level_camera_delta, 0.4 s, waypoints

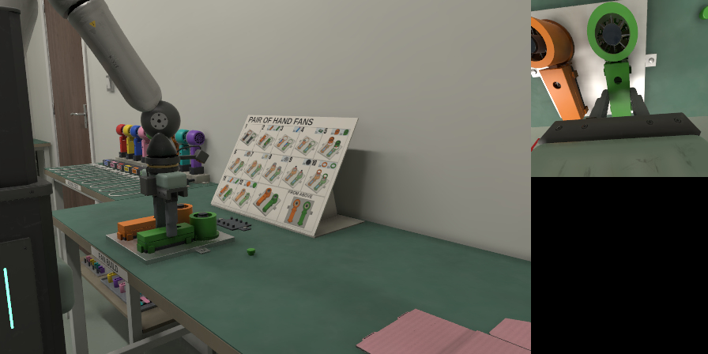R -210 257 840, 0 100 0, 65 1 -76, 37. Base. Camera 304, 0 18 98, 100 1 0

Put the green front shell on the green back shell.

R500502500499500500510 B500500500
